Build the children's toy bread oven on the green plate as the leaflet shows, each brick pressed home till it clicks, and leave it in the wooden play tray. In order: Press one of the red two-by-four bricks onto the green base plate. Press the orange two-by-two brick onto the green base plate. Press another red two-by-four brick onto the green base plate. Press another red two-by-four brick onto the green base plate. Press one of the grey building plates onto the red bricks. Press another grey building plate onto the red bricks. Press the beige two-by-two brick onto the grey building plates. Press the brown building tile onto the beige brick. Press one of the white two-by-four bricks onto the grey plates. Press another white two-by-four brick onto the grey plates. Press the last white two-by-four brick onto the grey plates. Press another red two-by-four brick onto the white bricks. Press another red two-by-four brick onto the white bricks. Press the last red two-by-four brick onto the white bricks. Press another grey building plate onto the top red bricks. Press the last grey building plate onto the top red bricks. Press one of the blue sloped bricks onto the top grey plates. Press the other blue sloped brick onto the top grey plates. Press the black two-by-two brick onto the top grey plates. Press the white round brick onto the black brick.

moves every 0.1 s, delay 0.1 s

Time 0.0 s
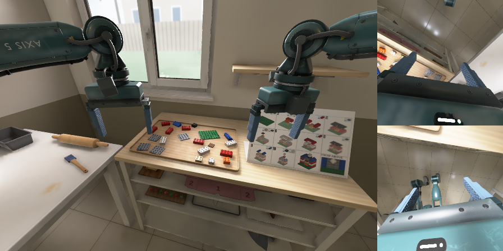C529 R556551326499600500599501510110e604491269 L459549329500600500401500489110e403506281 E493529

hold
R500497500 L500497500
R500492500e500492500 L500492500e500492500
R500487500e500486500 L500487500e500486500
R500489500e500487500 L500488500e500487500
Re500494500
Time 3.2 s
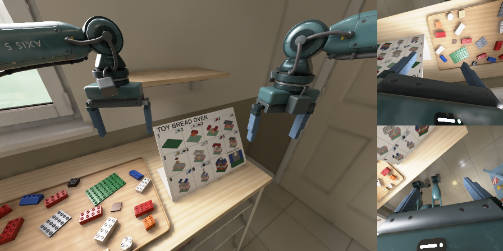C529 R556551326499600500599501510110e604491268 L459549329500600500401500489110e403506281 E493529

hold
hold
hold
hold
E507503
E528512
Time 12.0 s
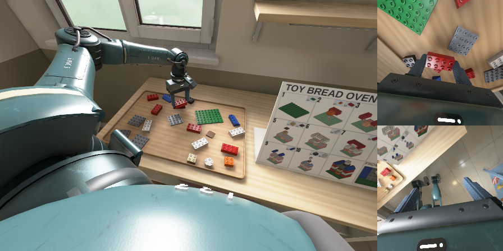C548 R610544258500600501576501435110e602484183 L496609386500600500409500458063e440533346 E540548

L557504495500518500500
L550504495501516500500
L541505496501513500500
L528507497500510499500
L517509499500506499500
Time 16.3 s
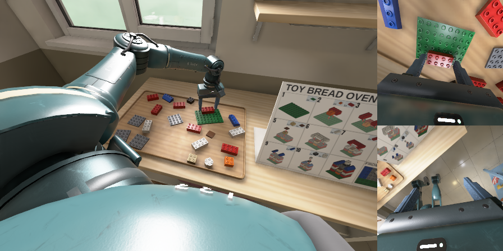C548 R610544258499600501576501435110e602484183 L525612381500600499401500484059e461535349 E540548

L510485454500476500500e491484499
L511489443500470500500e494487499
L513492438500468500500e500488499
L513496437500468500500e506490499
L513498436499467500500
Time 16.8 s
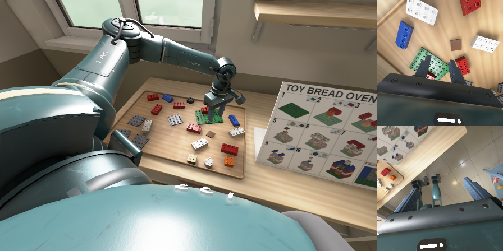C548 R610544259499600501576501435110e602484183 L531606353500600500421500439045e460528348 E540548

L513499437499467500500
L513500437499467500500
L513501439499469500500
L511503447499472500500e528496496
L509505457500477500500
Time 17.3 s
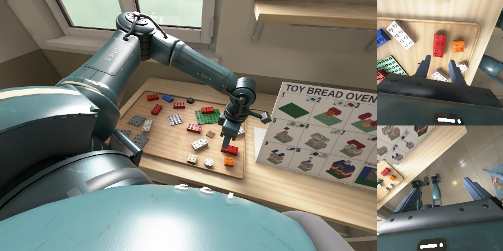C548 R610544259499600501576501435110e602484183 L537607322500600499464500407045e472526347 E540548

L506507469500483500500
L504509480499489500500
L502510491
L500510497
L500506500
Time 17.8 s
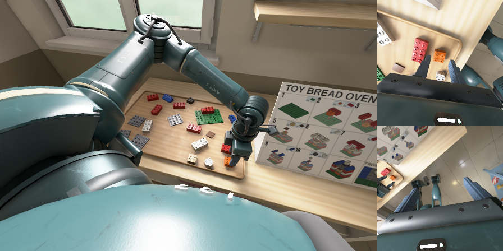C548 R610544258499600501576501435110e602484183 L539611312500600499481499402045e478528346 E540548

L500503500500500500500
hold
hold
hold
L499507502500499500500
L498514503
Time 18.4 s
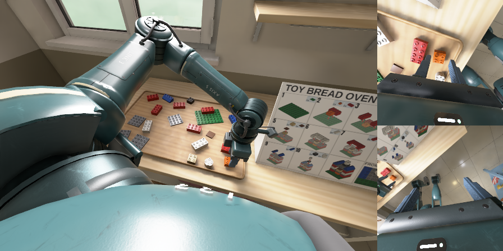C548 R610544259499600501576501435110e602484183 L539613312500600499482499402045e479529346 E540548

L498518502
L499515501
L500511500
L500507500
hold
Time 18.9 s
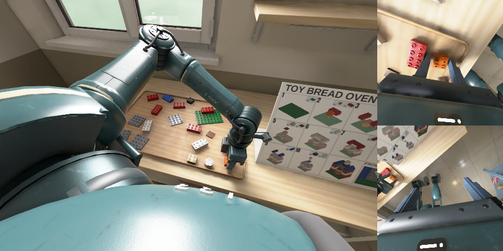C548 R610544258499600501576501435110e602484183 L538619313500600499482499402045e479533346 E540548

hold
hold
L500500500500500500478
hold
hold
hold
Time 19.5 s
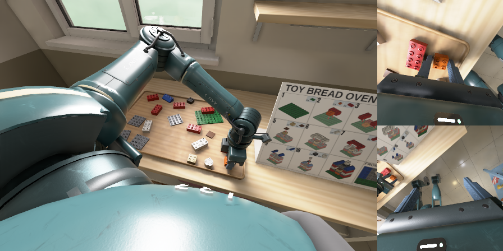C548 R610544258499600501576501435110e602484183 L538620313500600499482499402032e479533346 E540548

hold
hold
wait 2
L500490500
L500480501500499500500
L499475508500493500500e492483500
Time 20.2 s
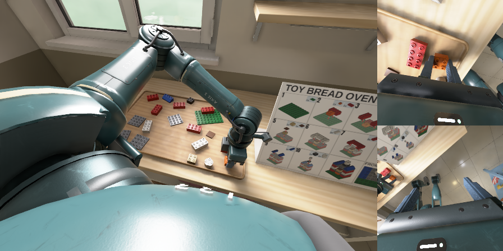C548 R610544258499600501576501435110e602484183 L538616313500600499483499402031e478531346 E540548

L496478518500485500500
L493482535500471500500
L490486550500457501500
L488491558500450501500
L487494561500448501500
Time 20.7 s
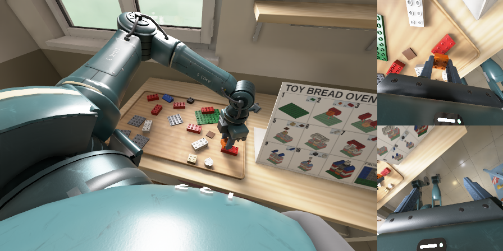C548 R610544258499600501576501435110e602484183 L535607332500600499539499408031e466526348 E540548

L487497562501448501500e479500501
L488498562501447500500e486499500
L488499559501449500500
L488500555501452500500
L489503548500459501500
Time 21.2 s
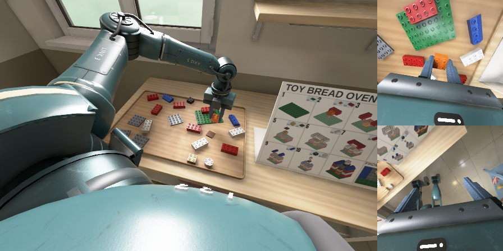C548 R610544258499600501576501435110e602484183 L528606363501600499597499475031e459527348 E540548

L492504539500467501500
L495505525501478500500
L497507515501486500500
L499509507
L500509502
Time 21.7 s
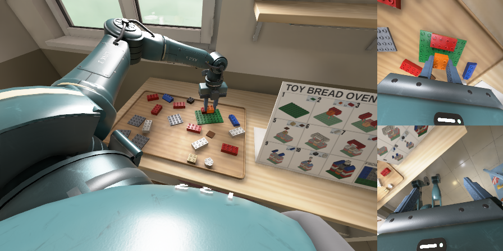C548 R610544258500600501576501435110e602484183 L526609375500600499599500513031e460530349 E540548

L500506500
L500503500
hold
hold
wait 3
L500503500500499500500
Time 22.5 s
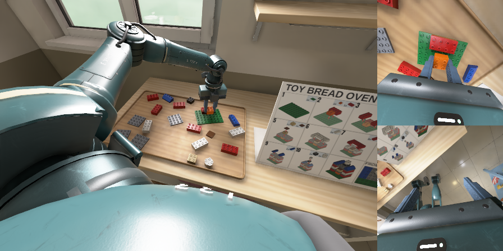C548 R610544258499600501576501435110e602484183 L526611375500600499599500512031e461531349 E540548

L500506501
L500509501
L500509500
L500509500
L500508501
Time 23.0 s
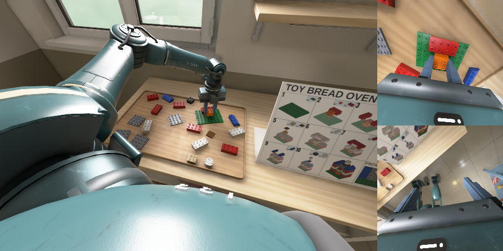C548 R610544258499600501576501435110e602484183 L526615376500600499599500513031e462533349 E540548

L500506501
L500505501
L500503500
L500502500
L500501500
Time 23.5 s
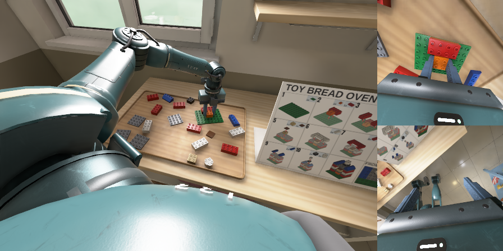C548 R610544258499600501576501435110e602484183 L526617376500600499599500513031e462534349 E540548

L500501500
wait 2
L500504500
L500507500
L500509500
L500512500
hold
L500510500499500501500
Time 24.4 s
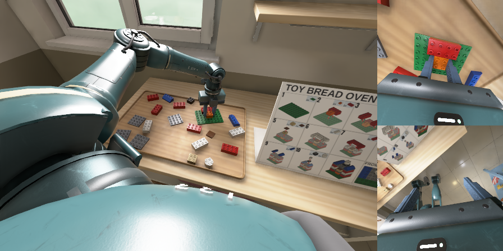C548 R610544259500600501576501435110e602484184 L526618377500600500599500513031e463535349 E540548

hold
hold
L499505499
L499501499500500500511
L499500499
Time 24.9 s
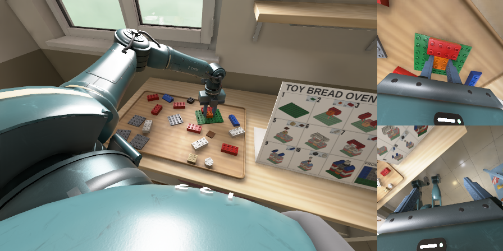C548 R610544258499600501576501435110e602484183 L526618376500600500599500513032e462534349 E540548

hold
hold
hold
hold
L500490500e500493500
L499481498500501500535e495486499
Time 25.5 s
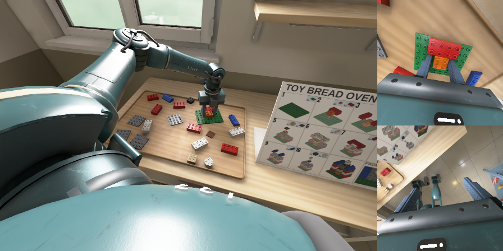C548 R610544258499600501576501435110e602484183 L526618376500600500599500513042e462533349 E540548

L491477489500507500500
L480481477499514500500
L471487467499520500500
L467492461500522500500
L469497464500521500500
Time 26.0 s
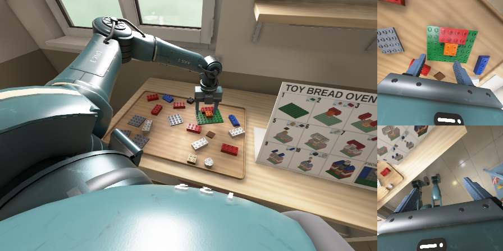C548 R610544258499600501576501435110e602484183 L517609366500600499600500492077e447528347 E540548

L475500471500517500500
L484503481499511500500
L491505489499506500500
L496508495
L498509498
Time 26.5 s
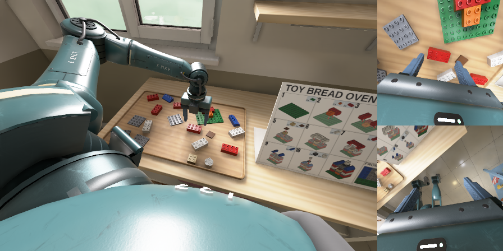C548 R610544258499600501576501435110e602484183 L507609354501600500595499470077e437529345 E540548

L500507500
hold
hold
L500500500
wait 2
L500508500500501500500
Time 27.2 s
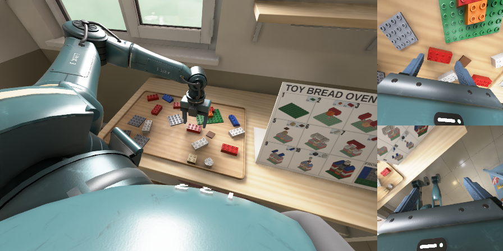C548 R610544258499600501576501435110e602484183 L507612354500600499595499470077e438529345 E540548

L499515501
L499517501
L500514500
L500510499
L500507500
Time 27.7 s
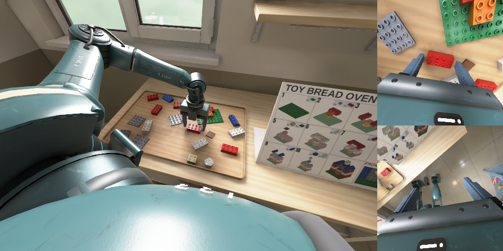C548 R610544258499600501576501435110e602484183 L507618354500600499595499469077e440532346 E540548

hold
hold
hold
L500500500500500500478
hold
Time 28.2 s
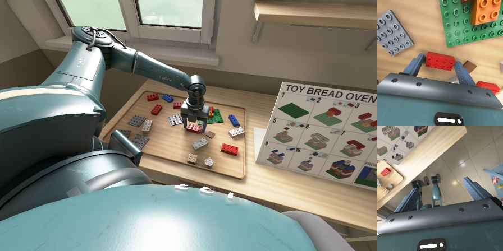C548 R610544258499600501576501435110e602484183 L507620354500600499595499469075e440532346 E540548

hold
hold
hold
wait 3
L500490500500501500490
L501480502500504500500
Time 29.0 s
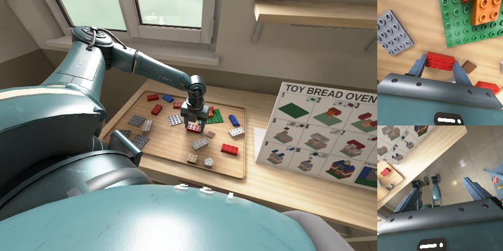C548 R610544258499600501576501435110e602484183 L507619354500600499595499469063e439532346 E540548

L504475512500516500500
L506477523500530500500
L508482532500541500500
L509488535500546500500
L509494533500545500500
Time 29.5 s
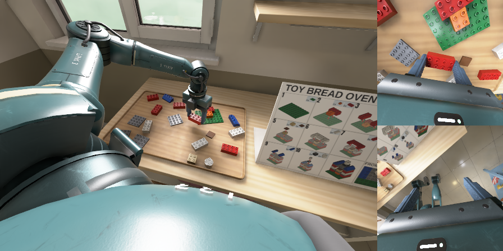C548 R610544258499600501576501435110e602484183 L510608364500600499572499430063e442530346 E540548

L507497530501541500500e515500503
L506500525501534500500e513499502
L505501519500526499500
L503504512500517500500
L501506506500510500500
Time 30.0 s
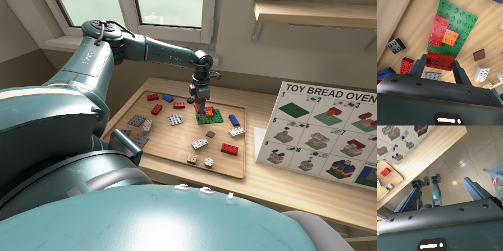C548 R610544258499600501576501435110e602484183 L513607377500600499519499402063e449530348 E540548

L500507502
L500507501
L500505500
L500503500
hold
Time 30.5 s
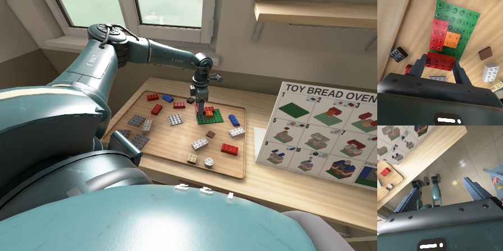C548 R610544258499600501576501435110e602484183 L513610378500600499513499401063e449532348 E540548

hold
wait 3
L501503500
L501507500
L500509500
L500510500
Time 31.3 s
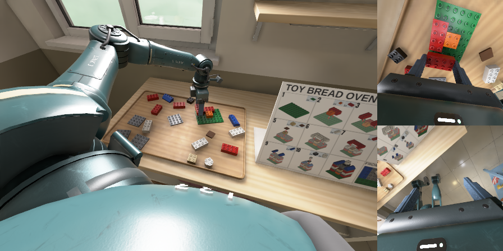C548 R610544258499600501576501435110e602484183 L513612378500600499513499401063e450533348 E540548

L501509500
L501508500
L501506501
L500505501
L500503500
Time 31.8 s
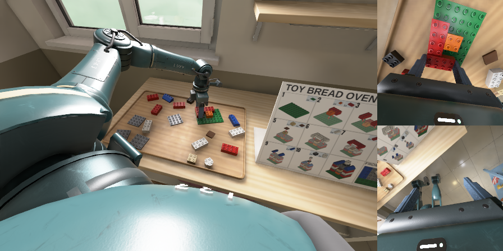C548 R610544258499600501576501435110e602484183 L514616379500600499513499401063e451534348 E540548

L500503500
hold
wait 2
L500506500
L500510500
L500514499
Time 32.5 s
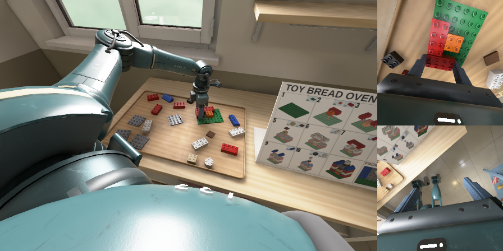C548 R610544259500600501576501435110e602484184 L514617379500600499513499401063e452535349 E540548

L500518499
L500518499
hold
hold
L499508499
L500502500499500500511
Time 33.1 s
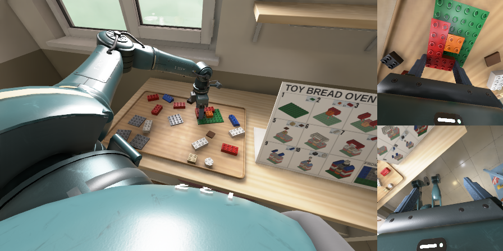C548 R610544259500600501576501435110e602484184 L514618379500600500513500401063e452535349 E540548

L500500500
L500499500500500499500
hold
hold
hold
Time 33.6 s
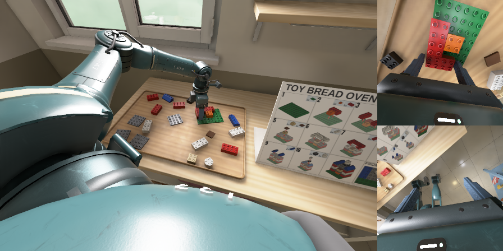C548 R610544259499600501576501435110e602484183 L514618379501600499513499401074e451535348 E540548

L500491500
L498482500500501500503
L487478502500504500500
L472481504500507500500
L455486507500511500500e461494491
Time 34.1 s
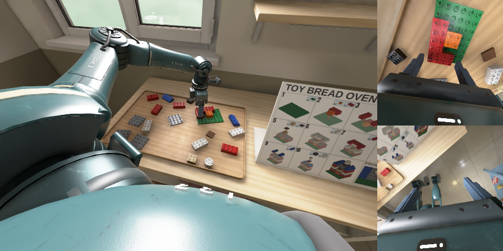C548 R610544259499600501576501435110e601484183 L510611379501600499510499400077e444532347 E540548

L443490509500514500500e455495487
L437494509499516501500e454500484
L438496509499516501500
L440498509500515500500
L443500508500515500500
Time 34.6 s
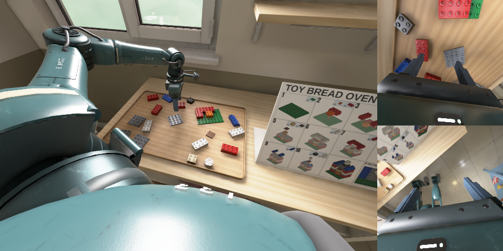C548 R610544258499600501576501435110e602484183 L481607384500600499484499401077e421533339 E540548

L451502508500513500500
L460503507500510501500
L474505504500507501500
L484507502500504500500
L493509501500502500500
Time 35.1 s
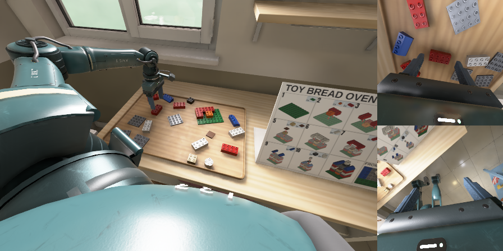C548 R610544258499600501576501435110e602484183 L460608387501600499466499406077e412536332 E540548

L498509500
L500506500
L500503501
hold
L501501500
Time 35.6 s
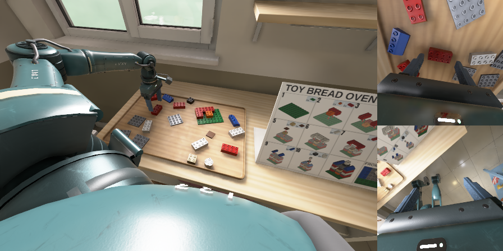C548 R610544258499600501576501435110e602484183 L459612387501600499465499406077e412536333 E540548

hold
hold
hold
L500507499
L501514499
L501517499
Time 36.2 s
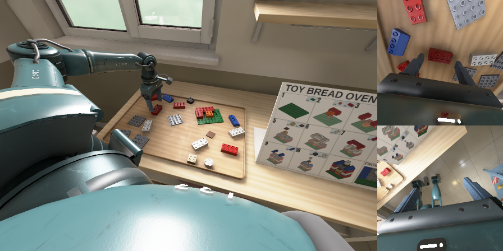C548 R610544259499600501576501435110e602484183 L459614387500600499465499406077e413537333 E540548

L500515500
L499511500
L500507500
hold
hold
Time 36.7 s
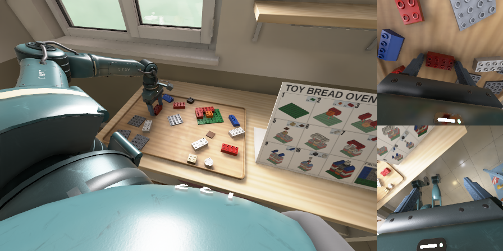C548 R610544258499600501576501435110e602484183 L459619387500600499465499406077e414537334 E540548

hold
L500500500500500500478
hold
hold
hold
hold
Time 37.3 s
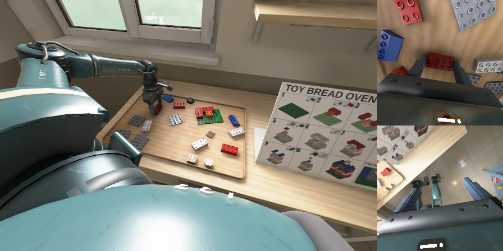C548 R610544258499600501576501435110e602484183 L459620387500600499465499406063e414537334 E540548

hold
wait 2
L501491500
L504481500500499500500
L518477499500496500500
L534479498500494500500e516491510
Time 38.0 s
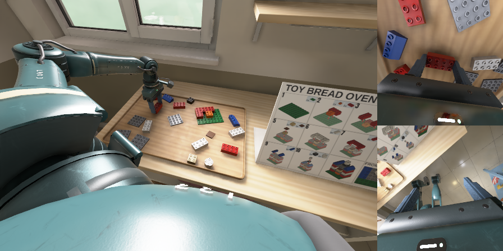C548 R610544259500600501576501435110e602484183 L462614387501600499467499405063e414537334 E540548

L549483497500492500500
L557487497500490500500
L560491496500489500500
L561494496500489500500
L561496496500489500500e546492516
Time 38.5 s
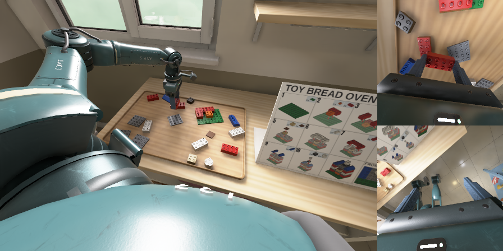C548 R610544258500600501576501435110e602484183 L490607385500600499484499401063e432532343 E540548

L561497496500489500500
L560497497501490499500
L560499496500490499500
L557500497500490500500
L554501497500491500500
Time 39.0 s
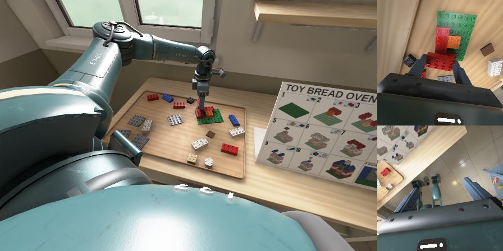C548 R610544258500600501576501435110e602484183 L521606383500600499503499400063e459531349 E540548

L544501497501492499500
L534503497501494499500
L522504499500496500500
L514507499500498500500
L506508500
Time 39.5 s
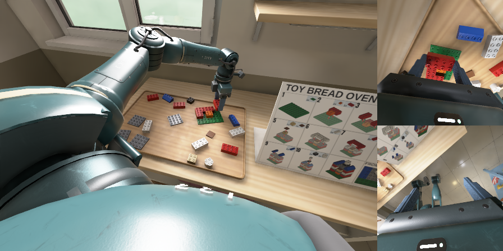C548 R610544258499600501576501435110e602484183 L538608382500600499513499401063e474534347 E540548

L501508500
L499506500
hold
hold
L500500501
hold
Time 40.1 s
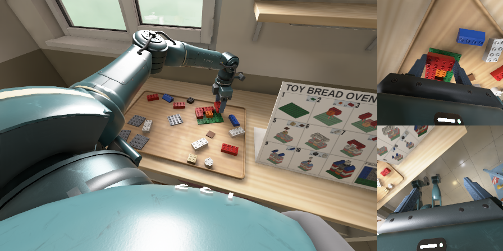C548 R610544258499600501576501435110e602484183 L538610382501600499513499401063e475535347 E540548

hold
hold
L500503500
L501506501
L501509501
L500510500
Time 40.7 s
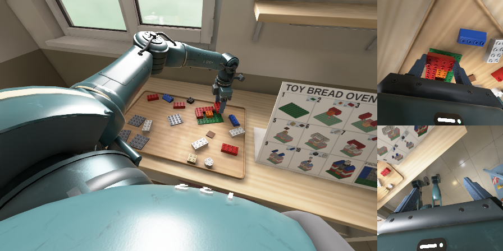C548 R610544258499600501576501435110e602484183 L538612382501600499513499401063e476536347 E540548

L499509500
L498508500
L499506500
L499505500
hold
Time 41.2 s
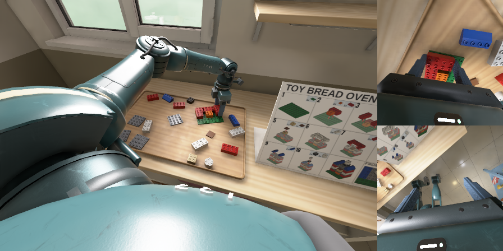C548 R610544258499600501576501435110e602484183 L538616382501600499513499401063e476538347 E540548

L500502500
hold
hold
hold
L500505500
L500510500
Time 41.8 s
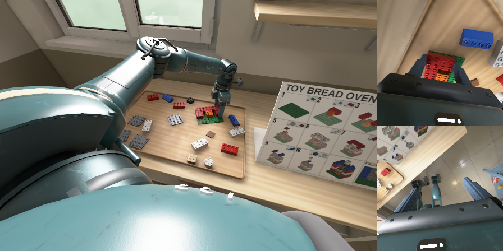C548 R610544259499600501576501435110e602484184 L538617382501600499513499401063e476539347 E540548

L500514500499499501500
L499518500
L499519500
L499516500500500500500
hold
hold
